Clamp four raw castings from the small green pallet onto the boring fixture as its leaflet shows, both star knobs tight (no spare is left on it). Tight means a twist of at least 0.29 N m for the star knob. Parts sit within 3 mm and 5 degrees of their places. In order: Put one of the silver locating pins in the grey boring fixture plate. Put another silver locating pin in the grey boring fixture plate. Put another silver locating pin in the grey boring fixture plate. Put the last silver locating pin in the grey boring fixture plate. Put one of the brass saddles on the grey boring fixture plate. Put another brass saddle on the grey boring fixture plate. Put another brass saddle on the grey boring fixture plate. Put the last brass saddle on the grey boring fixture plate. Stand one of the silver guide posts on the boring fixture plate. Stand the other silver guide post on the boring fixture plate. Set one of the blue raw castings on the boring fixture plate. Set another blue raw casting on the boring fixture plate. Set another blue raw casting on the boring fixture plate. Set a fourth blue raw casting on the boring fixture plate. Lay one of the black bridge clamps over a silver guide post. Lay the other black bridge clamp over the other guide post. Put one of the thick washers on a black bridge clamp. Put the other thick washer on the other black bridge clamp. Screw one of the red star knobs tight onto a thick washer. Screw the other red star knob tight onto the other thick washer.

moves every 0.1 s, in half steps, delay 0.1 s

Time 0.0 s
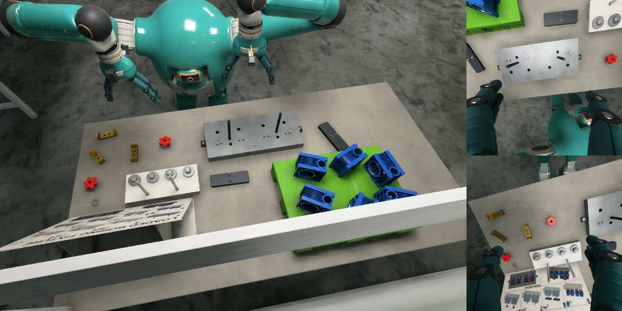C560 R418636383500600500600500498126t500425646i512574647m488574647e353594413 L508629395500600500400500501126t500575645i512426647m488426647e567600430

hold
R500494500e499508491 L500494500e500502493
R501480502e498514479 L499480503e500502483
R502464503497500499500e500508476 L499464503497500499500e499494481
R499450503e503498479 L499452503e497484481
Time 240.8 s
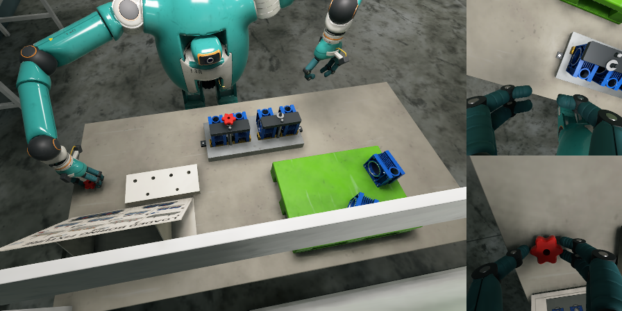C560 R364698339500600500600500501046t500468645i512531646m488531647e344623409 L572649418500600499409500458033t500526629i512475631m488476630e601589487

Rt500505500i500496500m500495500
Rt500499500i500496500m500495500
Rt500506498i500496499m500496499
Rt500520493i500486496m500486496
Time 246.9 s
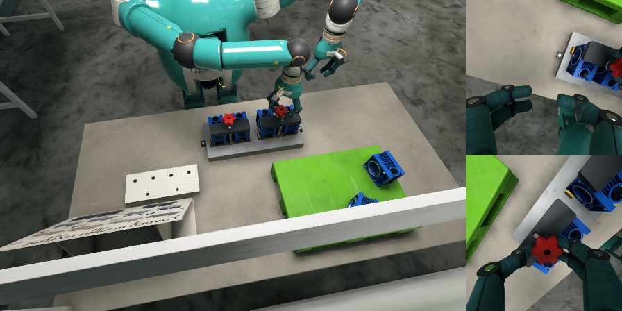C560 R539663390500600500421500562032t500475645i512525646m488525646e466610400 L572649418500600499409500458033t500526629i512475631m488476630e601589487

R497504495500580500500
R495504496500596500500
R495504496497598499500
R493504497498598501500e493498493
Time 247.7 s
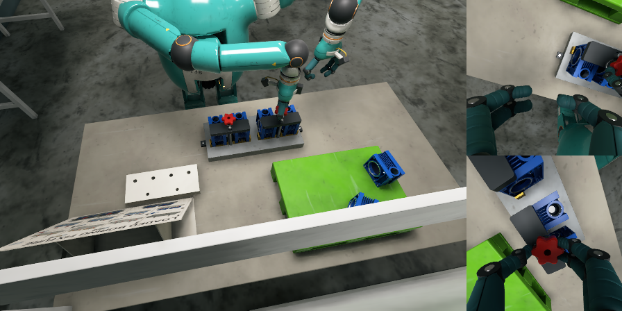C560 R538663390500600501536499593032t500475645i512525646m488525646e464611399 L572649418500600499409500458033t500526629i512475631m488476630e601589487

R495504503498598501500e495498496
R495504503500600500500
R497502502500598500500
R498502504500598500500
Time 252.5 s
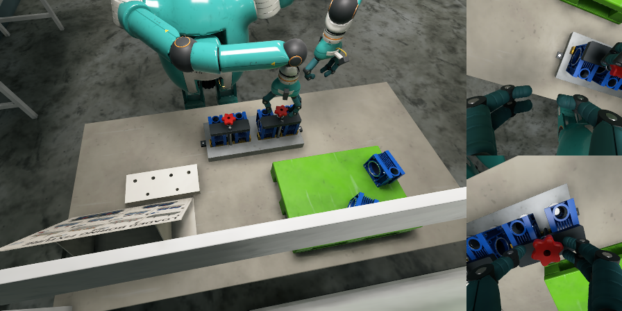C560 R537664391500600500600500498057t500462645i512537646m488537646e463611398 L572649418500600499409500458033t500526629i512475631m488476630e601589487

R501502497500390500500
R502500499500390500500
R502500496500390500500e504494502
R503500498498390501500
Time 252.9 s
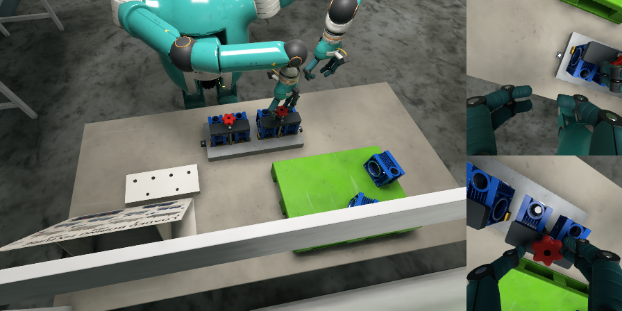C560 R537664390500600500570500572057t500462645i512537646m488537646e464611399 L572649418500600499409500458033t500526629i512475631m488476630e601589487

R503500498498392501500
R503500501500390500500
R503500501500390500500
R503500501500392500500t500504500i500496500m500496500
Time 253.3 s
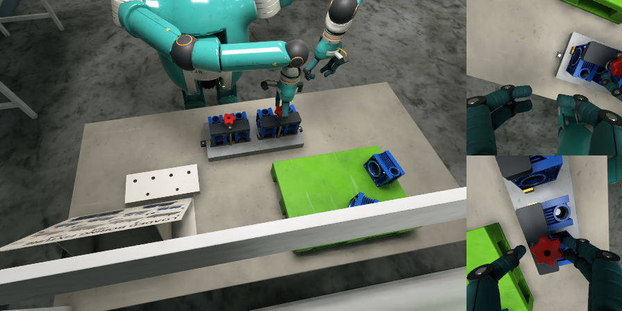C560 R538664390500600500495500600057t500462645i512537646m488537646e465611399 L572649418500600499409500458033t500526629i512475631m488476630e601589487

R503500501500406500500m500495500e505494504
R503500501500426500500t500505500i500495500m500495500
R503500501500456500500t500504500i500496500m500495500
Rt500504500i500496500m500495500
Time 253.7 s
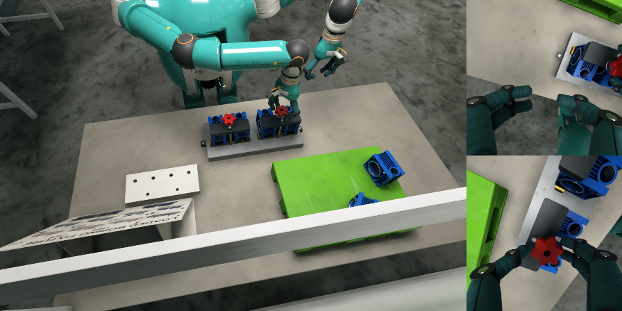C560 R539664390500600500437500577049t500467645i512533646m488532646e465610400 L572649418500600499409500458033t500526629i512475631m488476630e601589487

Rt500504500i500496500m500495500
R500498500500508500500t500504500i500496500m500495500
R497498499500546500500t500504500i500496500m500501500
R496500498500588500500t500504500i500496500
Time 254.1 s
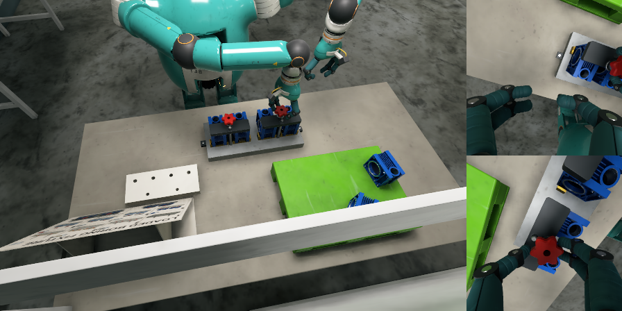C560 R539664390500600500439500580040t500471645i512529646m488528647e465611400 L572649418500600499409500458033t500526629i512475631m488476630e601589487

R497500499500606500500t500505499m500495499e497498495
R498500501500610500500t500517494i500487496m500484496
R500500500500610500500t500529487i500477492m500475492
R500500500499610498500t500532485i500474491m500473491
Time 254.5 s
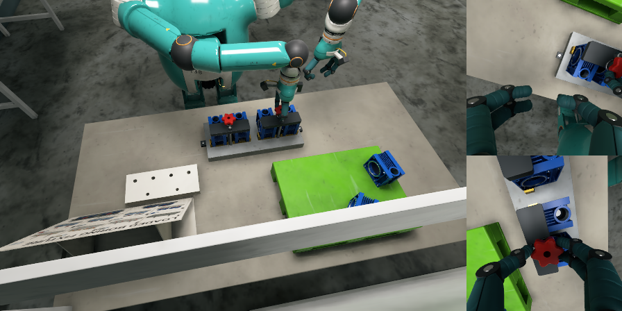C560 R537664390499600500513500599035t500474644i512526646m488527646e465611399 L572649418500600499409500458033t500526629i512475631m488476630e601589487

R500500500499612498500t500532485i500474491m500472490e496496498
R503498498499612498500i500477492m500471489
R504498495500612500500m500469489
R504498495500612500500
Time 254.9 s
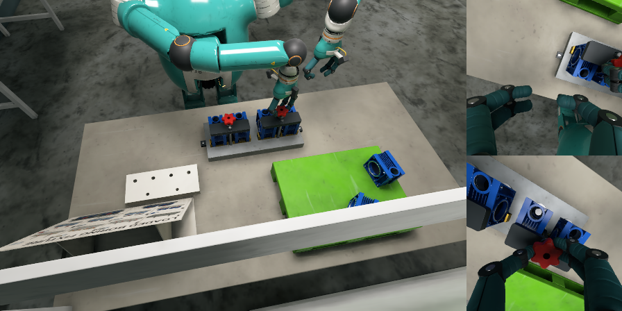C560 R537664391499600500582500558027t500479643i512521645m488526646e464611399 L572649418500600499409500458033t500526629i512475631m488476630e601589487

R503498493499612498500e499496498
R500498493497612499500
R500498493498612501500
R500498493500612500500
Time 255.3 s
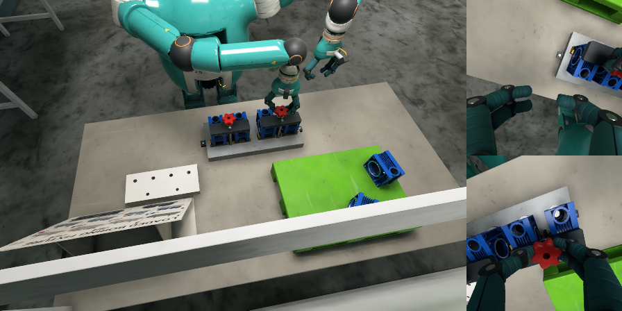C560 R538664392500600500598500479027t500479643i512521645m488526646e464611398 L572649418500600499409500458033t500526629i512475631m488476630e601589487

R497498492500612500500e499496498
R496498493500612500500e501494497
R496500493501612502500e500498500
R494498494501612502500
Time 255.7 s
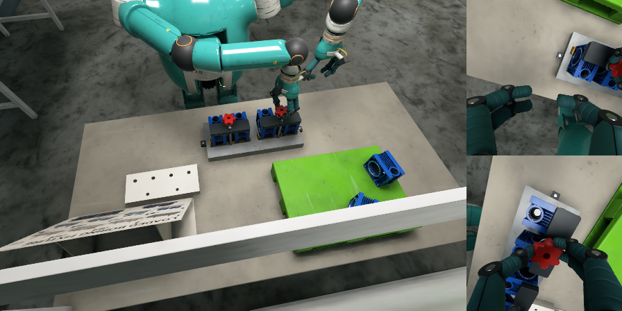C560 R539664392501600500551500414027t500479643i512521645m488526646e464611399 L573649418500600499409500458033t500526629i512475631m488476630e601589487

R495498496499612503500
R493500497501612502500
R492500498500610500500
R493498500501610502500e499498498
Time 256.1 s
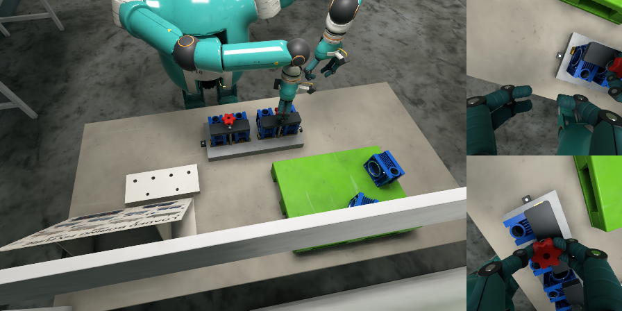C560 R540664391501600500470500404027t500479643i512520645m488526646e465612400 L573649418500600499409500458033t500526629i512475631m488476630e601589487

R494500502501610502500
R495500503501608502500t500522491i500485495m500476492
R495498503502596499500t500508498i500495499m500492498
R496498505502578499500t500499500i500501500m500501500e497498499
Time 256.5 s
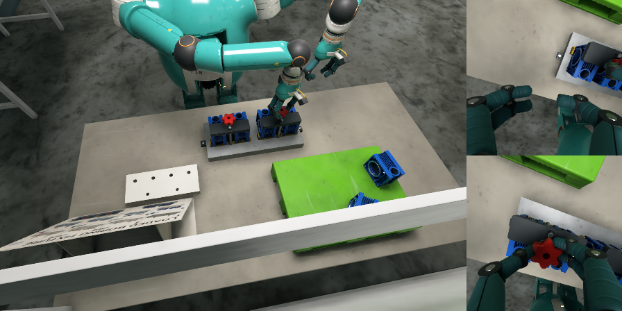C560 R539664390500600499411499455028t500478644i512520645m488526646e466612400 L572649418500600499409500458033t500526629i512475631m488476630e601589487

R497500507500544500500t500498500i500502500m500502500
Rt500498499i500503500m500503500
R498500508503500501500t500497500i500504500m500504500
Rt500488501i500514501m500510500
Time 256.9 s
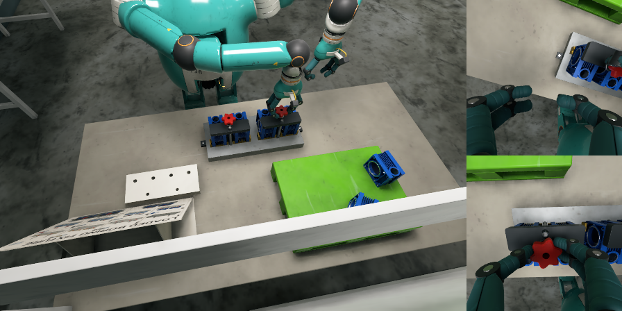C560 R539664390500600499402500481034t500475644i512522645m488529647e465611400 L572649418500600499409500458033t500526629i512475631m488476630e601589487

R500500507t500486501i500517501m500507500
Rt500488501i500517500
Rt500496501i500509500
Ri500501500
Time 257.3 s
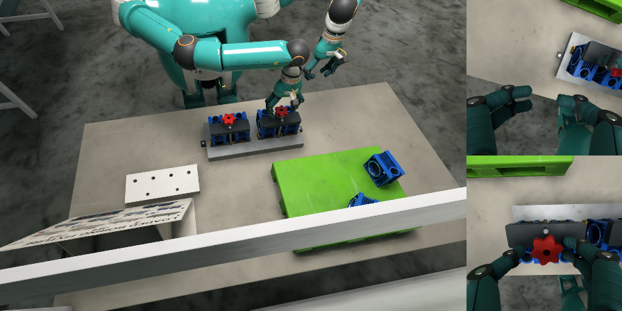C560 R539664391500600500402500481059t500461645i512539646m488536647e466612400 L572649418500600499409500458033t500526629i512475631m488476630e601589487

R499500498500498500500t500502500i500496500
R500500500500488500500
R498500501500452500500i500497500
R499500503500412500500
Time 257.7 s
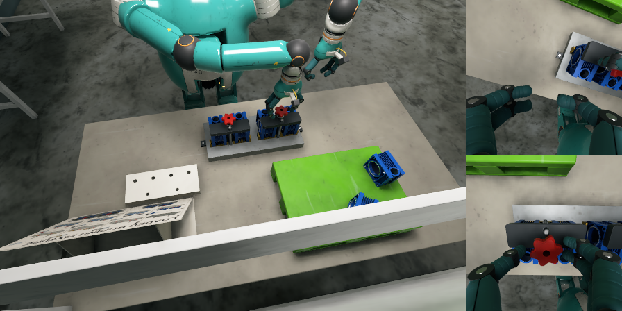C560 R539664391500600500404500472057t500462645i512537646m488536647e466612400 L572649418500600499409500458033t500526629i512475631m488476630e601589487

R498500501500394500500
R498500504500392500500e497494495
R497500502500392500500
R497498502500390500500
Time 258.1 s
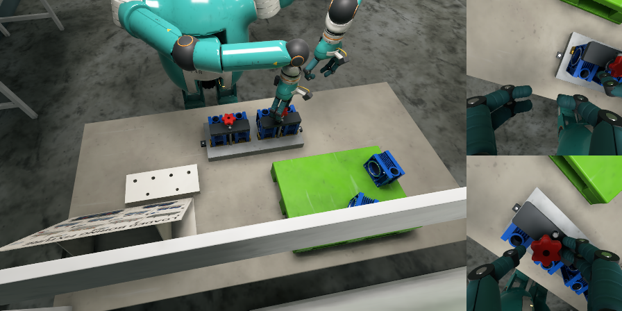C560 R538664391500600500451500413057t500462645i512537646m488536647e465612400 L572649418500600499409500458033t500526629i512475631m488476630e601589487

R497498499500390500500
R497500499500390500500
R497500499500390500500
R496500498500390500500e495494496
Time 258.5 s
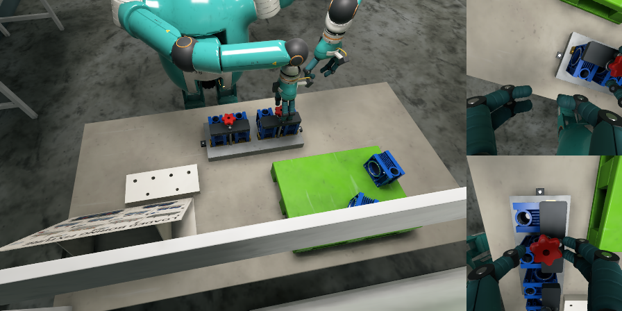C560 R538664391500600500531500405057t500462645i512537646m488536647e465612399 L572649418500600499409500458033t500526629i512475631m488476630e601589487

R496500498500390500500
R498500497500390500500
R499502498500390500500
R501500497500390500500
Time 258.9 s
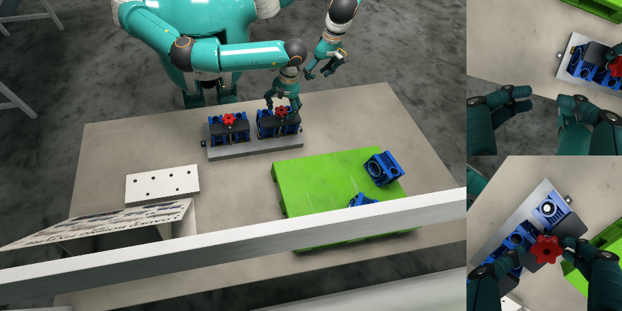C560 R537664391500600500591500458057t500462645i512537646m488536647e464611398 L572649418500600499409500458033t500526629i512475631m488476630e601589487

R499500496500392500500e500494500
R501500497500392500500
R501500497500390500500
R502500499500390500500
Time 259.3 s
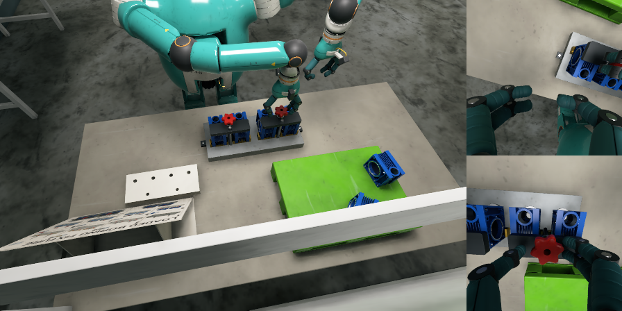C560 R537664390500600500593500538057t500462645i512537646m488536647e464611398 L572649418500600499409500458033t500526629i512475631m488476630e601589487

R502500496498390501500
R503500498498390501500
R503500498500390500500e502494503
R503500498500390500500
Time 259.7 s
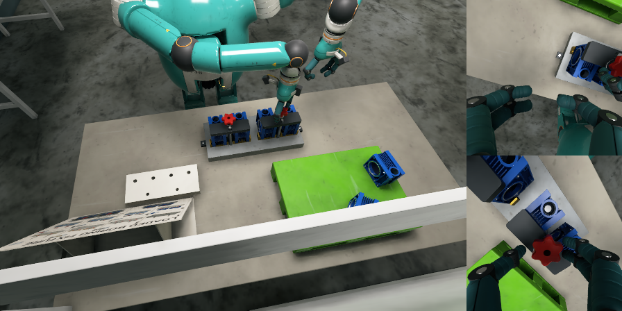C560 R538664390500600500535500594057t500462645i512537646m488536647e464612399 L572649418500600499409500458033t500526629i512475631m488476630e601589487

R503500501500390500500
R504500502500392500500t500504500i500496500m500496500
R503500501500406500500t500505500i500495500m500495500
R501500502500426500500t500505500i500495500m500495500
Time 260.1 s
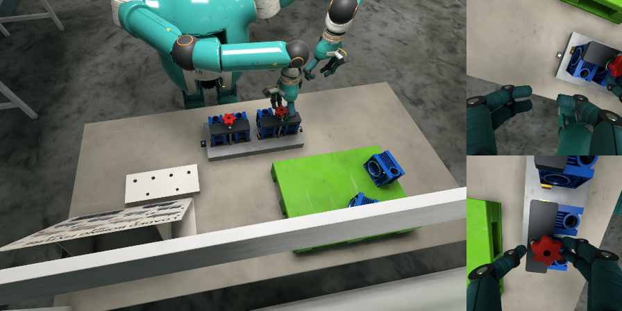C560 R538664390500600500457500590053t500464645i512535646m488534647e465611400 L572649418500600499409500458033t500526629i512475631m488476630e601589487

R501500502500456500500t500505500i500495500m500495500
Rt500505500i500495500m500495500
Rt500505500i500501500m500495500
R502500499500508500500t500505500i500501500m500495500
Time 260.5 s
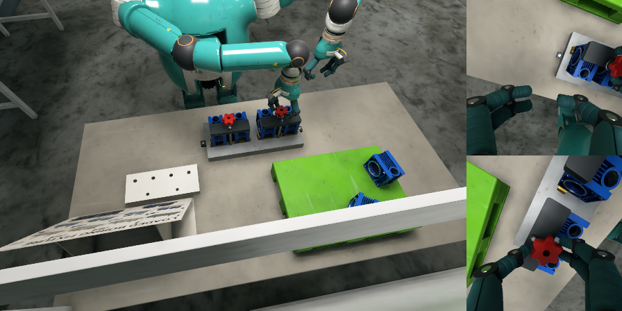C560 R539664390500600500434500575043t500470645i512531647m488529647e465611400 L572649418500600499409500458033t500526629i512475631m488476630e601589487

R499500498500546500500t500502500m500499500e499492498
R499500498500588500500t500512497i500488498m500490498
R497500499500608500500t500524491i500479495m500479494
R497500499500610500500t500532484i500472491m500471489
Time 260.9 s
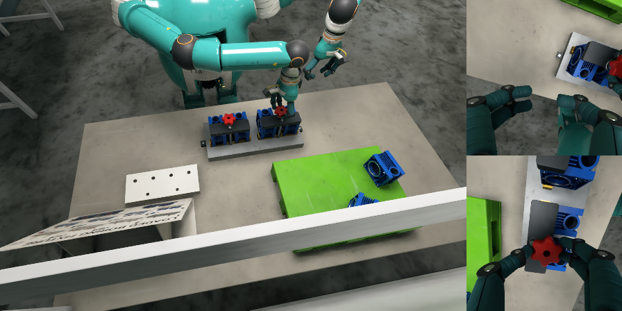C560 R538664390499600500472500596037t500475645i512530646m488528647e465611400 L572649418500600499409500458033t500526629i512475631m488476630e601589487

R501500497499610498500t500529485m500471489
R501500497499612498500t500530485i500473491m500469488e496496498
R501498497499612498500i500473491
R501498497500612500500
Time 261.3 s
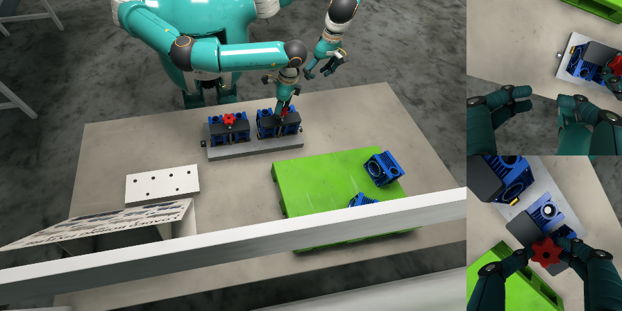C560 R537664391500600500551500586032t500478644i512528646m488527647e464611399 L572649418500600499409500458033t500526629i512475631m488476630e601589487

R501498497500612500500
R501498497498612501500e502496499
R499498496498612501500
R499498496500612500500
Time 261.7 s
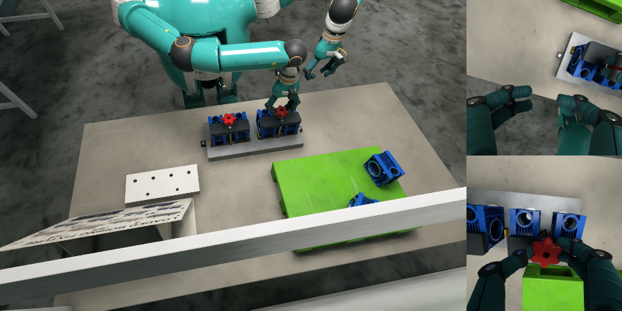C560 R537664391500600500598500521032t500478644i512527646m488527646e464611399 L572649418500600499409500458033t500526629i512475631m488476630e601589487

R499498496500612500500e498496501
R498498497498612501500
R498498497498612501500
R498498497500612500500
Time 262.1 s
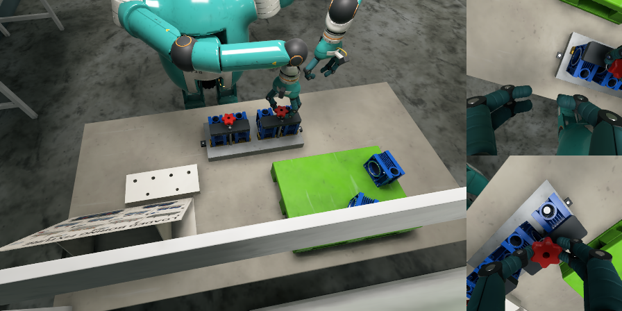C560 R538664392500600500581500442032t500478644i512527646m488527647e464611399 L573649418500600499409500458033t500526629i512475631m488476630e601589487

R496498498500612500500
R496498498501612502500e501496502
R496498498501612502500
R496498498501612502500
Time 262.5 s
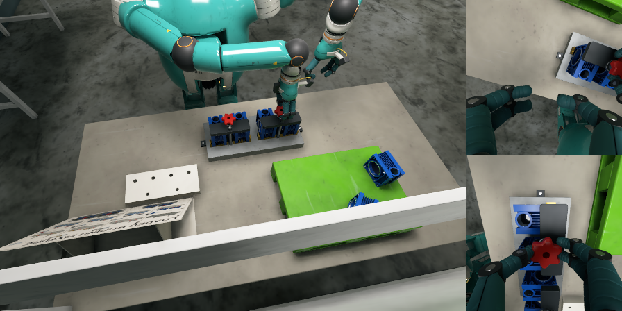C560 R539664391500600500512500401031t500478644i512527646m488527646e465612399 L573649418500600499409500458033t500526629i512475631m488476630e601589487

R496498501500612500500
R496498501500612500500e500498500
R496498501503612501500
R497498502503610501500t500523491i500480494m500477492
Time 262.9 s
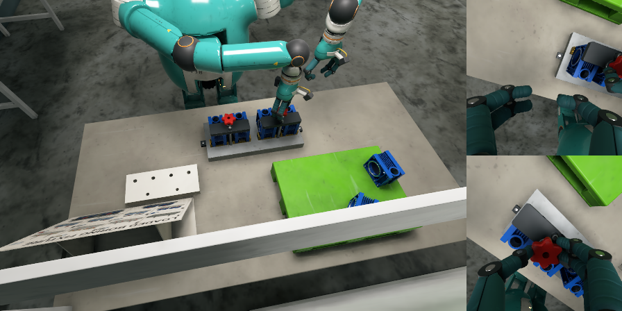C560 R539664391500600499435499424031t500478644i512527646m488526646e465612400 L573649418500600499409500458033t500526629i512475631m488476630e601589487

R498498504500596500500t500508497i500493498m500492498
R498498504500578500500t500499500i500501500m500501500e500496500
R501500504502544499500t500499500i500502500m500502500
R501500504t500498500i500503500m500503500
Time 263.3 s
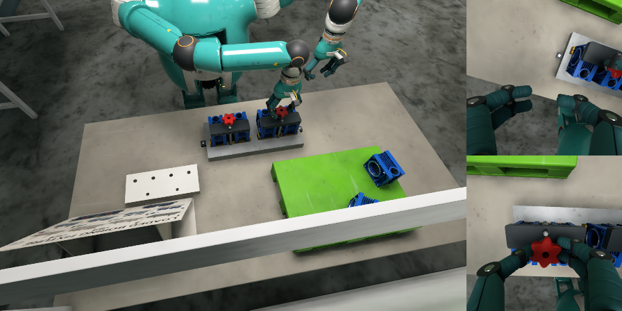C560 R539664390500600499402500479036t500475644i512528646m488528647e465612400 L572649418500600499409500458033t500526629i512475631m488476630e601589487

Rt500497500i500504500m500504500
Rt500488500i500509500m500509500
Rt500487501i500510500
Rt500491501i500505500m500504500
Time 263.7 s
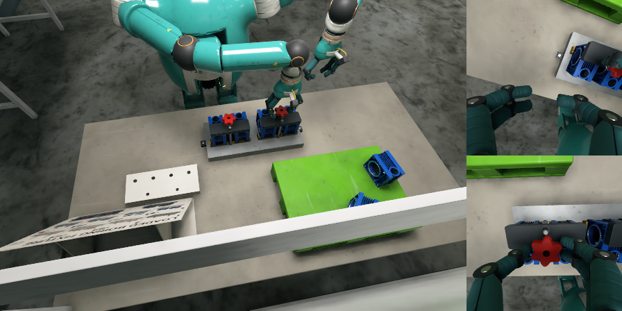C560 R539664391500600500402500481049t500468645i512535646m488535647e465612400 L572649418500600499409500458033t500526629i512475631m488476630e601589487

R500500500500492500500t500495501m500502500
R499500503500454500500
R499500503500414500500t500499500
R498500501498394501500
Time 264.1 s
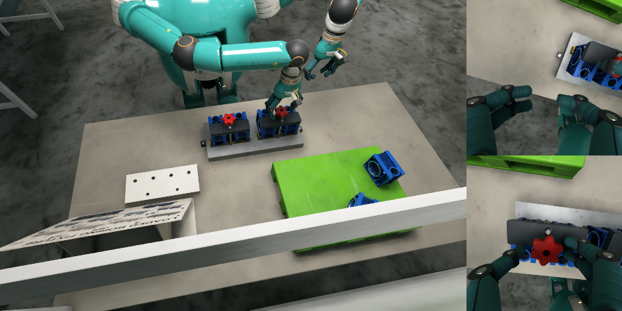C560 R539664391500600500409500458060t500461646i512539646m488537647e465612400 L572649418500600499409500458033t500526629i512475631m488476630e601589487

R497500502498390501500
R497500502500390500500e498494497
R496498501500390500500
R497498499500390500500
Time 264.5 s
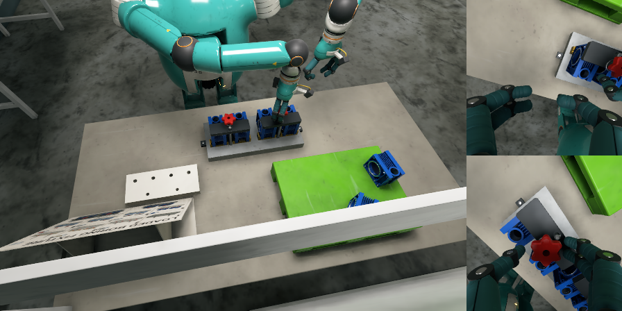C560 R538664391500600500468500405060t500461646i512539646m488538647e465612400 L572649418500600499409500458033t500526629i512475631m488476630e601589487

R497500499500392500500
R497500499500392500500
R497500499498390501500e498494497
R496500498498390501500
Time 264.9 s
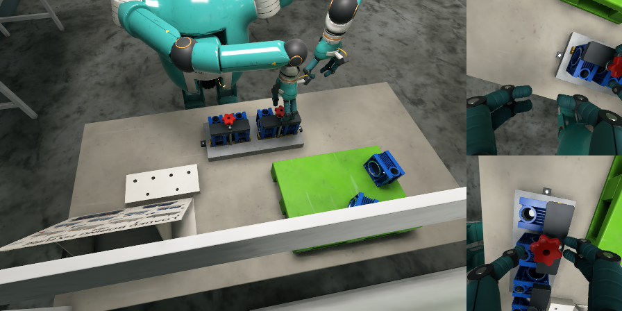C560 R538664391500600500548500412060t500461646i512539646m488538647e464612399 L572649418500600499409500458033t500526629i512475631m488476630e601589487

R498498497500390500500
R498500497501390502500
R499502496501390502500
R501500497500390500500
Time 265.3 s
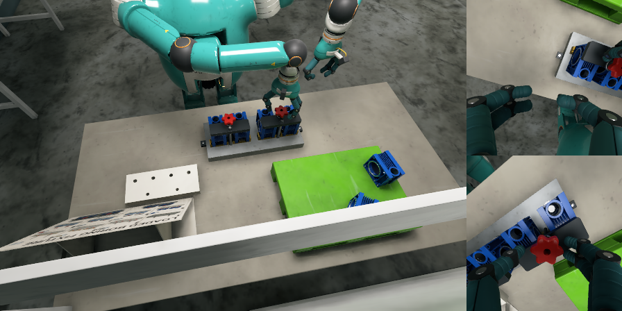C560 R537664391500600500597500476060t500461646i512539646m488538647e464612398 L572649418500600499409500458033t500526629i512475631m488476630e601589487

R501500497500390500500e499494498
R501500497500390500500
R502500496500392500500
R503498498500392500500
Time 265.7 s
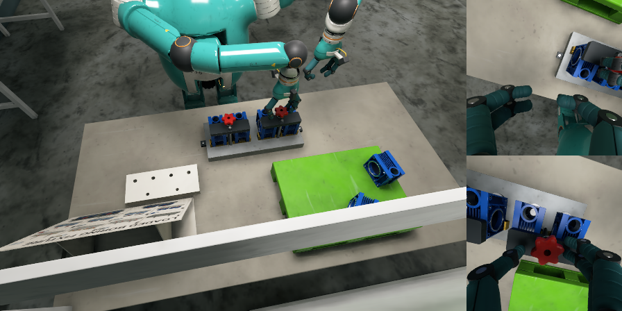C560 R537664390500600500584500555060t500461646i512539646m488538647e464611398 L572649418500600499409500458033t500526629i512475631m488476630e601589487

R502500499500390500500
R502500499500390500500e502494503
R503500498500390500500
R504500499500390500500
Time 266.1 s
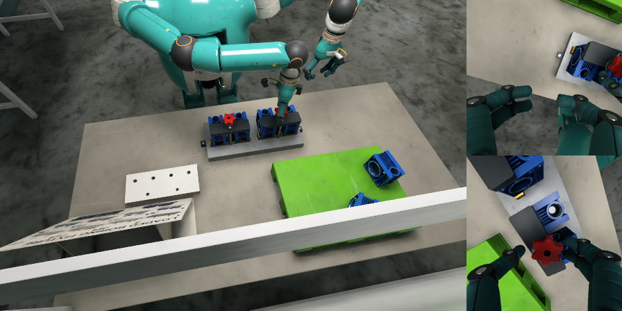C560 R538664390500600500517500599060t500461646i512539646m488538647e464611399 L572649418500600499409500458033t500526629i512475631m488476630e601589487

R504502502500398500500
R503500501499436498500
R500500500
R500500500500496500500
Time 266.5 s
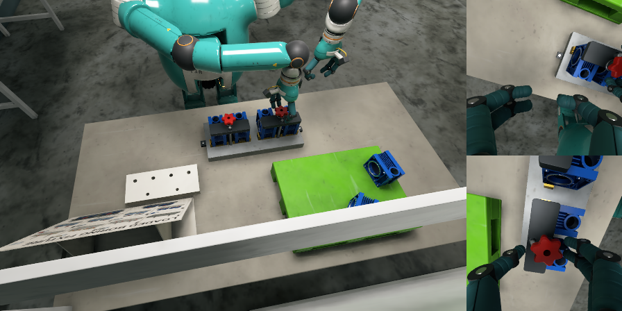C560 R538664390500600500459500591060t500461646i512539646m488538647e465611400 L572649418500600499409500458033t500526629i512475631m488476630e601589487

R500500500
hold
R500500500498494501500
R500500500498458501500
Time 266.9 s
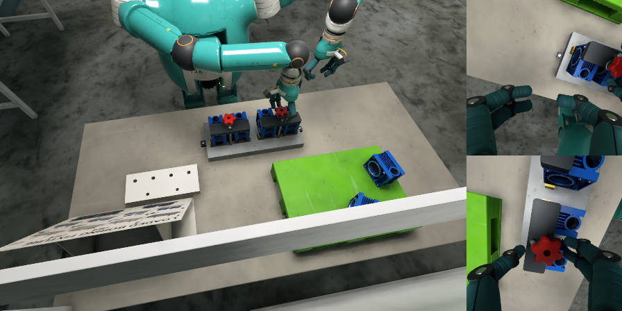C560 R538664390500600500458500591060t500461646i512539646m488538647e465611400 L572649418500600499409500458033t500526629i512475631m488476630e601589487

R501500502500426500500
R501500502500444500500
hold
R500500500500496500500
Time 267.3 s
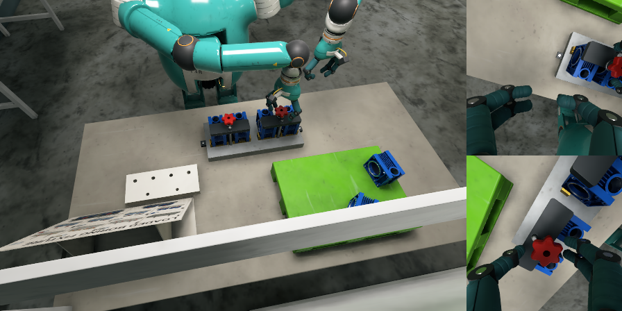C560 R539664390500600500428500569060t500461646i512539646m488538647e465611400 L572649418500600499409500458033t500526629i512475631m488476630e601589487

hold
hold
R495500496t500504500i500496500m500496500e494492494
R491500494t500505500i500495500m500495500
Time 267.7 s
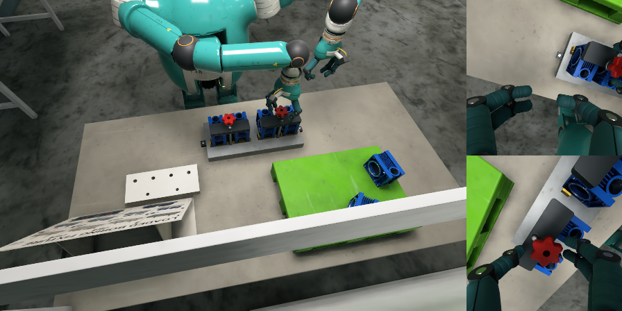C560 R538664390500600500427500569060t500461646i512539646m488538647e465612400 L572649418500600499409500458033t500526629i512475631m488476630e601589487

R492500496t500505500i500495500m500495500
Rt500505500i500495500m500495500
Rt500505500i500495500m500495500
Rt500505500i500495500m500495500
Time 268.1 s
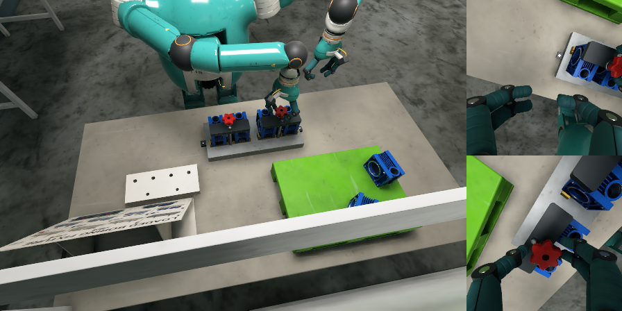C560 R537664389500600500427500569048t500467646i512533646m488532647e464611399 L572649418500600499409500458033t500526629i512475631m488476630e601589487

Rt500505500i500495500m500495500
Rt500505500i500495500m500494500
Rt500505500i500495500m500499500
R500500500500506500500t500505500i500495500
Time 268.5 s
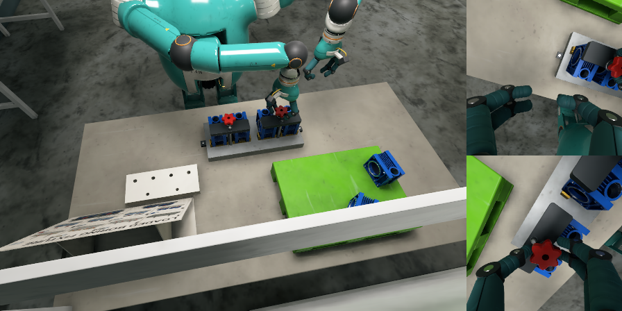C560 R537664389500600500427500569037t500473646i512527646m488528647e464611399 L572649418500600499409500458033t500526629i512475631m488476630e601589487

R500500500500534500500t500505500i500496500
R497500502500562500500t500500499i500496500
R495500503500574500500i500495500
R498500504500576500500
